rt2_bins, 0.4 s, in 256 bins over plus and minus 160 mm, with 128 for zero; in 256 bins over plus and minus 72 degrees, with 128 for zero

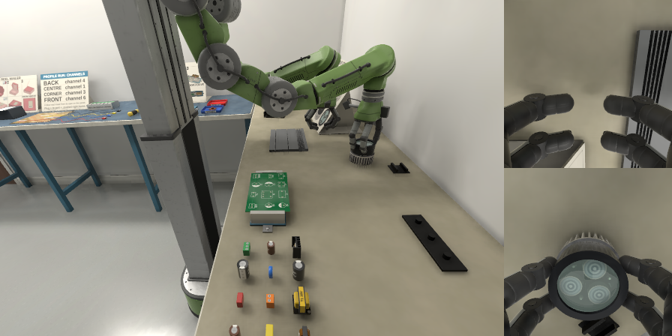R 558 -53 62, 0 0 -100, 67 74 0, 55, tips 19 -35 146, 18 36 146, -18 35 146, -18 -35 146. L 444 109 60, 0 0 -100, -100 2 0, 24, tips 18 20 130, 18 -20 131, -18 -20 131, -18 20 131. Base. Camera 273 -784 413, -12 85 -51, 99 9 -8

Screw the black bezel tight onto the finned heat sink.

0 128 128 130 127 128 82 173 128 128 128 128 128 128 128 128 128 128 128 128 128 128 128 128 128 128 207 128 128 128 128 128 128 128 128 128 128 128 128 128 128 128
